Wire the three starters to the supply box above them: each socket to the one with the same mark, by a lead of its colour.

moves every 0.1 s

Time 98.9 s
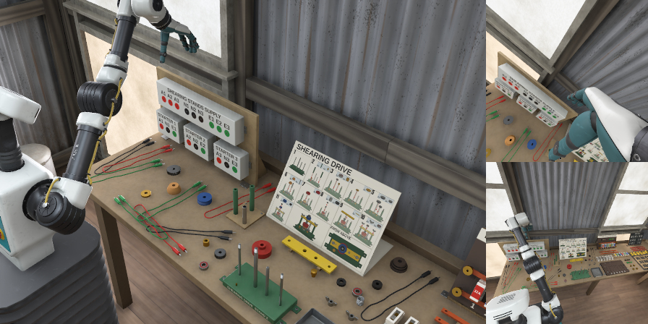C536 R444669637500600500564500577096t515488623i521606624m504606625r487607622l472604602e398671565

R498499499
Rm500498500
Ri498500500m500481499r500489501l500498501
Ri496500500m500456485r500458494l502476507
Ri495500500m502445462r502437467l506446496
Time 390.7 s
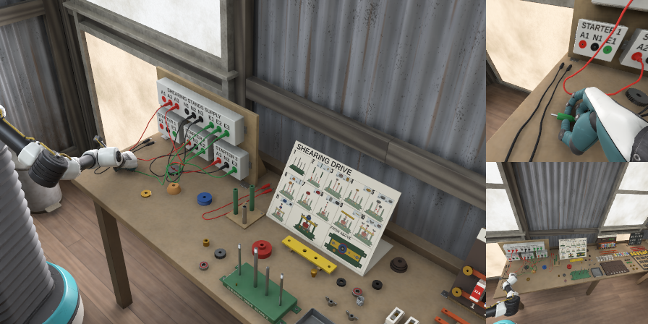C536 R373814674465588533569500572001t518534606i521556608m507544564r491541557l479541552e344738573

R488481507500516500500t500508497i498493497r499501499l500501499
R488482510500518500500t500505498i498495498r500501499
R489484512501520500500t500506497
R490487513501520500500t501507497i501493497
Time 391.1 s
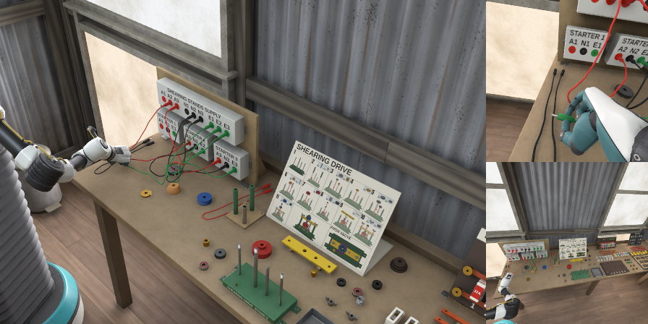C536 R369807679475588541586500552002t517534607i518556608m507545562r490542556l478542551e340741571

R491488513500520500500t501506497i501494497r500501500
R492489514500519500500
R493489515500519500500
R494490515500519500500
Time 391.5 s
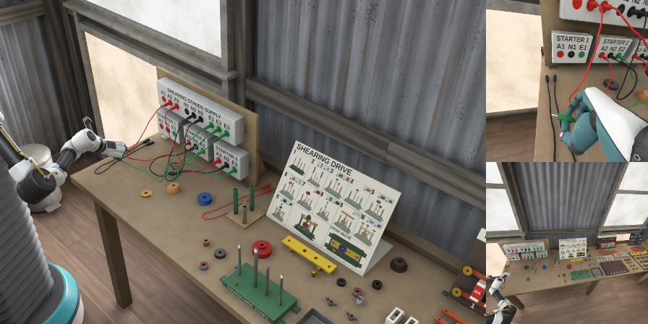C536 R367803684487587547597500526002t518534607i518556608m507545562r490543556l478542551e327759576

R496490516499520500500
R498491516499520500500
R500492517500519499500t500507497
R502492517500519499500t500506497
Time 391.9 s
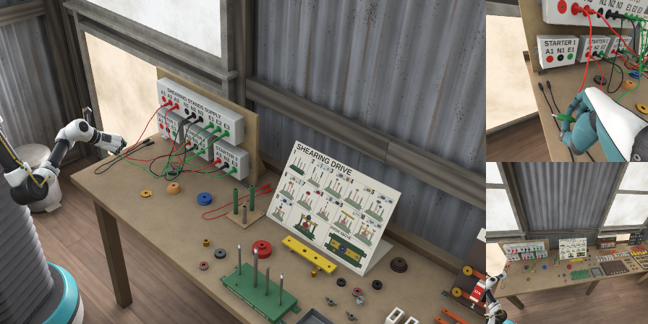C536 R367799689499587548600500502002t518534607i518556608m507545562r490543556l478542551e312775594

R502491517500519500500
R504491518500520500500
R506492519500520500500
R510493520501519500500
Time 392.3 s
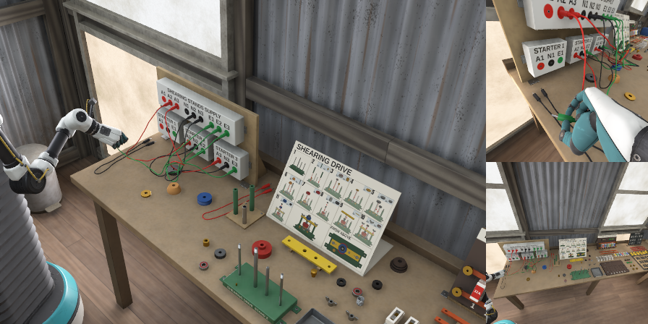C536 R369796696512587547597500475002t517534607i518556608m507545562r490543556l478542551e303781614

R514494521502519500500
R519495522503519499500
R522496524503519499500
R524496524503519499500
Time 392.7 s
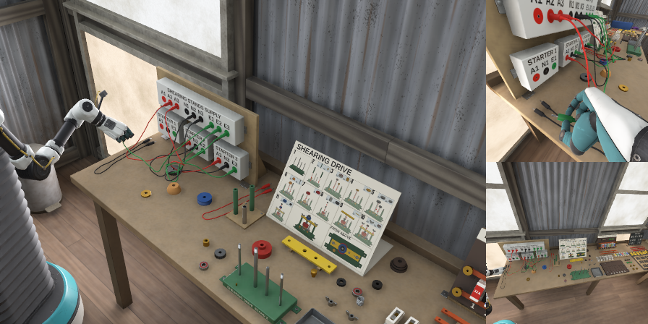C536 R377795706526586544585501447002t517534607i518556608m507545562r490543556l478542551e304778632

R524496524504519500500
R528496519504519500500
R534496511503517499500
R537497499502512499500t501506497
